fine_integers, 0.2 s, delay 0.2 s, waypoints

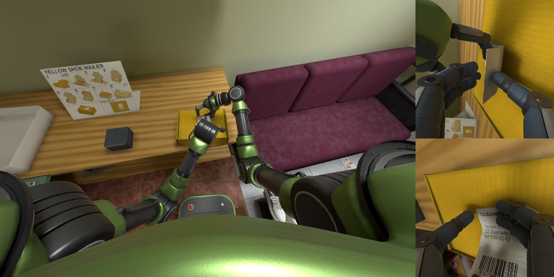R 608 -11 117, 8 47 -88, -5 -88 -47, 29, tips 0 -23 145, 12 23 146, -12 22 146. L 537 -28 152, 86 -2 -51, -51 -5 -86, 18, tips 0 18 146, 12 -17 147, -12 -18 146. Base. Camera 122 -5 775, 45 -4 -89, -8 -100 0
60821,-1123,11654,-26480,927,-879,2875,0,-2325,14536,1152,2308,14631,-1151,2213,14629,53682,-2810,15173,-16261,15703,-9504,1843,0,1792,14572,1152,-1720,14692,-1152,-1802,14634,0,0,0

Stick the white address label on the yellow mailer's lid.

60970,-1140,11424,-26470,940,-827,4082,0,-2351,14542,1152,2981,14839,-1151,3909,15028,53068,-2760,14379,-16550,15280,-8806,22,0,750,14576,1151,-727,14699,-1152,-1021,14702,-21,-15,-2
